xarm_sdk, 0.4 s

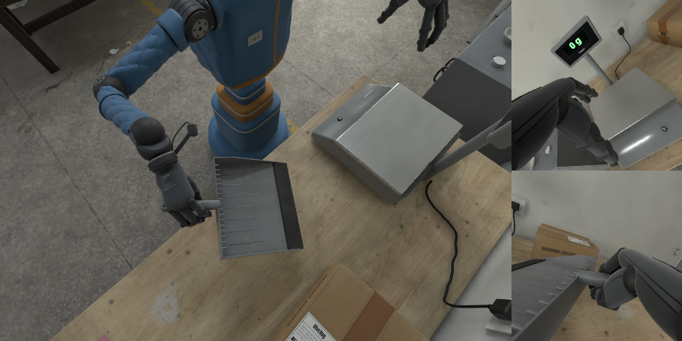R 562 -594 162, 49 8 -87, 79 -45 41, 0, tips 16 43 121, 24 52 123, 6 51 122, -13 55 119. L 597 19 334, 0 0 -100, -100 0 0, 96, tips 17 13 122, 29 -106 123, 6 -107 125, -18 -107 121. Camera 765 -600 759, -30 26 -92, 68 73 -2
right.set_servo_cartesian([562.0, -593.6, 161.9, 154.8, -16.5, 68.1])
right.set_gripper_position(0)
right.move_thumb(16.2, 42.9, 120.8)
right.move_index(24.0, 52.0, 123.2)
right.move_middle(5.6, 51.5, 122.2)
right.move_ring(-13.4, 55.5, 119.3)
left.set_servo_cartesian([597.5, 18.7, 334.2, 179.9, 0.1, -89.9])
left.set_gripper_position(850)
left.move_thumb(16.9, 12.6, 122.0)
left.move_index(29.1, -106.0, 123.5)
left.move_middle(5.6, -106.9, 124.6)
left.move_ring(-18.0, -107.0, 121.0)

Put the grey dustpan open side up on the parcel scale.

right.set_servo_cartesian([563.9, -578.8, 164.2, 153.9, -19.0, 70.1])
right.move_thumb(20.9, 60.8, 113.1)
right.move_index(23.0, 37.6, 116.6)
right.move_middle(5.6, 48.3, 120.4)
right.move_ring(-13.4, 54.2, 118.3)
left.set_servo_cartesian([597.3, 19.0, 334.2, 179.9, 0.0, -89.9])
